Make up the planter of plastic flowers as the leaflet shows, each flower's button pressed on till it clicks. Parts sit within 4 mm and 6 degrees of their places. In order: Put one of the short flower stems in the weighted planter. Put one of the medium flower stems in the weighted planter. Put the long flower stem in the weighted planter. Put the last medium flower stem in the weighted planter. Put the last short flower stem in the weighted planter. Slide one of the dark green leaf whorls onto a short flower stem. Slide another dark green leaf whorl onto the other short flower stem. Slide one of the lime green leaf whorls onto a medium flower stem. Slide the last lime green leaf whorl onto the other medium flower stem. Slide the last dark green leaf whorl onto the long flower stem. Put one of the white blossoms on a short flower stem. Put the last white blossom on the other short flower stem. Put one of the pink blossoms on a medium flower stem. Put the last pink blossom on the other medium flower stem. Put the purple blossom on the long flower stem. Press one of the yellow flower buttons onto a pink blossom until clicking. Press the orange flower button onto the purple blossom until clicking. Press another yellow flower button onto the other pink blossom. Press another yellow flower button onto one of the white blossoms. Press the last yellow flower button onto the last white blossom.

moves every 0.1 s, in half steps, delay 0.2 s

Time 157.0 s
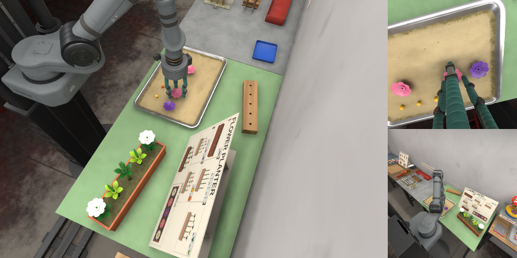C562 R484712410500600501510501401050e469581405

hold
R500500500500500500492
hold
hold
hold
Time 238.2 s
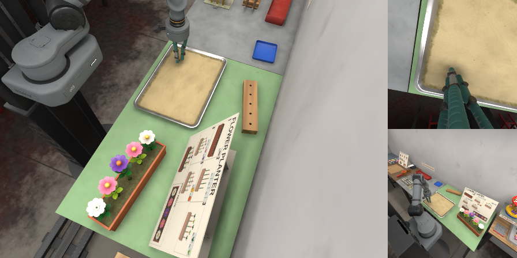C562 R485713462500600501563500422014e454591449

hold
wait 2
R497486496
R496470487e479480489
R490454459500502500500e474464471
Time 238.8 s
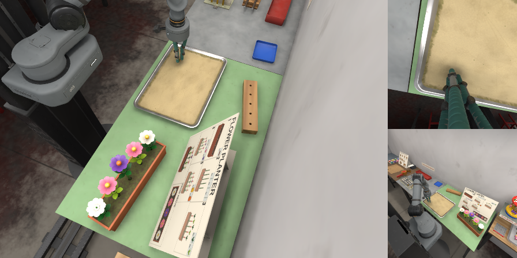C562 R485713462500600501563500422013e454591449

R479448431
R477452409499502502500
R475460400499504502500
R472464396
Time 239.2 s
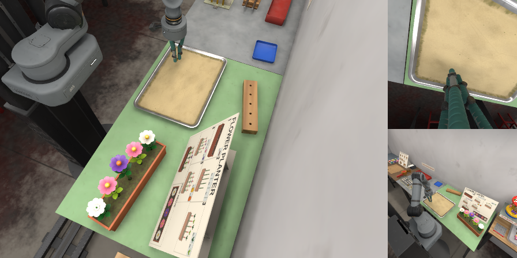C562 R482703451501600501562500422013e448583443

R470462395496502503500
R472462396496504503500
R472464396
R472464396499502502500
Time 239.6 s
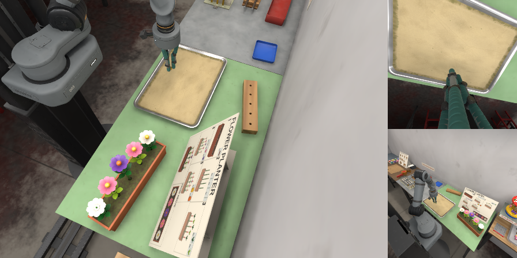C562 R475693426501600501560500420013e442570426

R470462395499502502500
R470462395498504504500
R470464395
R473464394497502501500
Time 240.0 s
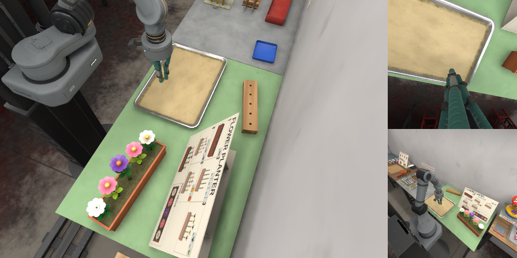C562 R470686407501600501559501419013e436565416

R473464394497504501500
R470462395
R472462396499502502500
R472464396499502502500
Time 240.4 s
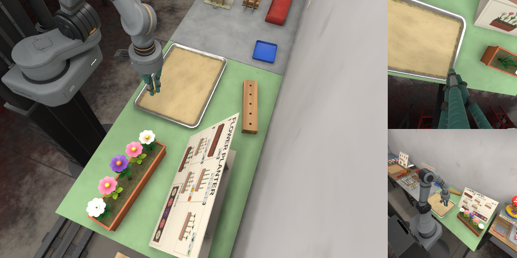C562 R464678384501600501557500418013e429560405

R471464393499504502500e492500462
R472462396
R472462396499502502500
R473464394497502501500
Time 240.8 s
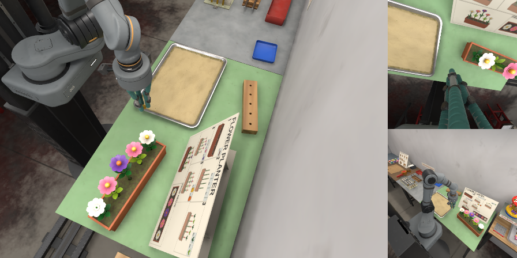C562 R457668359501600501555501416013e425559394

R471464393499504502500
R472462396499504502500
R471464398
R473468403497502501500
